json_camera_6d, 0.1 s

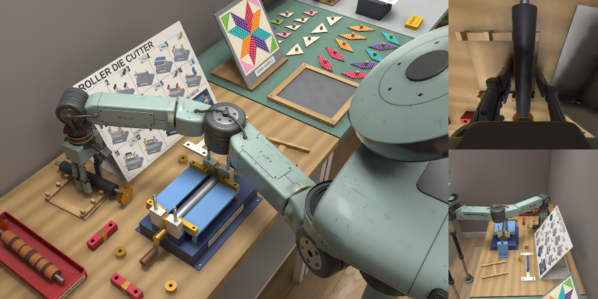R -359 78 1353, -1 73 68, 48 -60 64, 50. Base. Camera 1022, 1 -73 -68
{"arm": {"position": [-0.359, 0.078, 1.353], "rotation": [-0.875, -0.337, 0.348, 0.484, -0.596, 0.640], "gripper": 0.050}, "base": [0.000, 0.000, 0.000]}

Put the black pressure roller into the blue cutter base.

{"arm": {"position": [-0.359, 0.077, 1.353], "rotation": [-0.875, -0.338, 0.348, 0.485, -0.596, 0.640], "gripper": 0.018}, "base": [0.000, 0.000, 0.000]}
